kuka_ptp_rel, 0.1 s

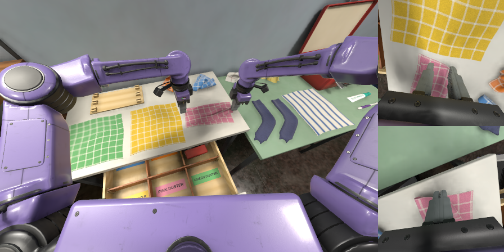R joints 138 25 21 97 -25 -62 -49, 531 -247 154, 1 0 -100, -100 -7 -1, 2. L joints 111 19 73 89 -41 -96 21, 498 19 202, 0 0 -100, 97 26 0, 30. Torso joints 691. Base. Camera 119 -2 650, 53 -2 -85, -3 -100 0

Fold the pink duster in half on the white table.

R: PTP_REL {A1 0.74, A2 0.11, A3 -0.29, A4 1.33, A5 -0.38, A6 0.58, A7 0.38}
R: GRIP(1.9)
